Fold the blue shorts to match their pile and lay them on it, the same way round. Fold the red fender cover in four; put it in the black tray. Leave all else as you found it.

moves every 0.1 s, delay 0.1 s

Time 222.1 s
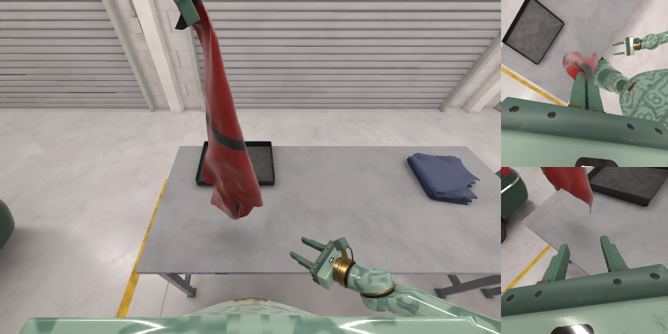C549 R535657305437550559569501572050e617592234 L477519340534593513540498408002e407494289 E500549

R502509498503500502500 L504488489501503494500
R502508498503500502500 L504488489501504495500
R502508497502500502500 L504488489502504495500
R502509498502500502500 L504488489502504495500
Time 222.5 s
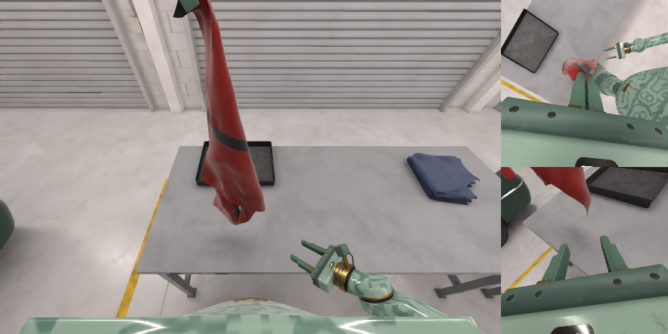C549 R536660305435546560568500573050e613596227 L478514335542590513535497406002e404494288 E500549

R502509498502499502500 L504488489502504494500
R502508498502499502500 L504488489502504494500
R501508498502500502500 L503488489502504495500
R501508498502500502500 L503487489502504495500
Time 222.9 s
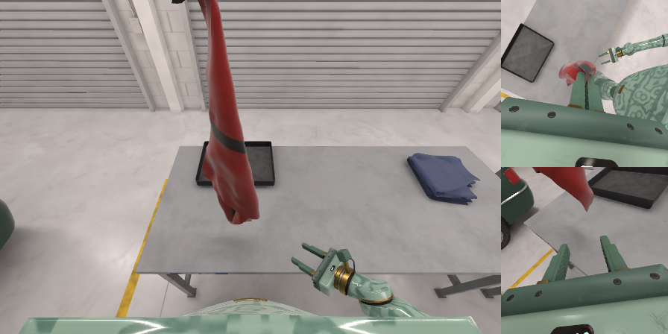C549 R537664304433542561567500574050e608599222 L480509331550586514529498404002e401495286 E500549

R502509498502500502500 L504487489501504495500
R502509498502500502500e486508492 L504488489501504494500
R502508498502499502500e487507493 L504488489502504494500
R502508498502499502500 L503489489502504495500e496505501
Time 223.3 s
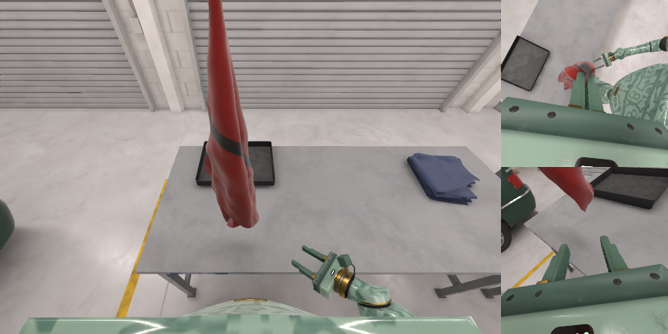C549 R538668303431538562567500574050e602603219 L482504326557581513524498403002e398495285 E500549

R501507498 L503490490502503496500e497505502
R501505499501500501500 L503492493501503497500
R501503499501500501500 L502494495500502497500
L501497497500501498500
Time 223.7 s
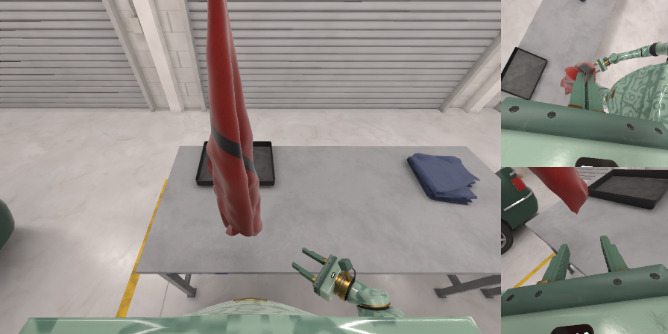C549 R538671302430535562566500575050e598605217 L483500322562578512519500402002e397497285 E500549

R500500500
hold
hold
hold
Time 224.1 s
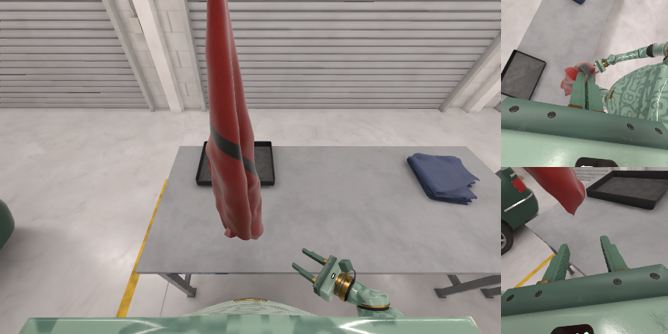C549 R538672302430534562566500575050e597605217 L483499322563577511518500402002e397497285 E500549

hold
hold
hold
hold
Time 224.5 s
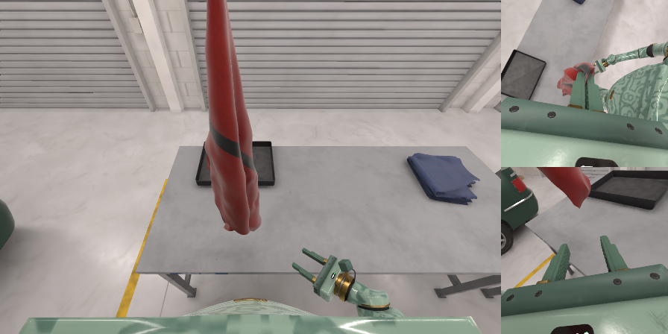C549 R538672302430534562566500575050e597605217 L483499322563577511518500402002e397497285 E500549

hold
hold
hold
hold
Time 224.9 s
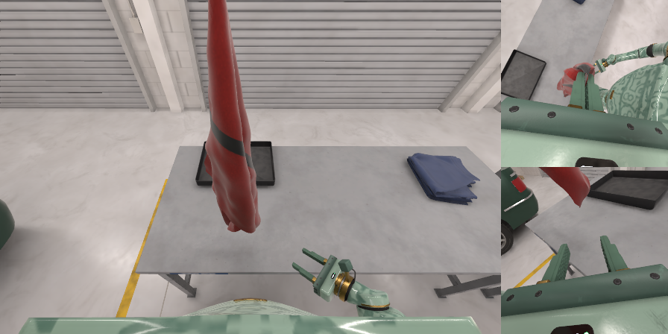C549 R538672302430534562566500575050e597605217 L483499322563577511518500402002e397497285 E500549

hold
hold
hold
hold
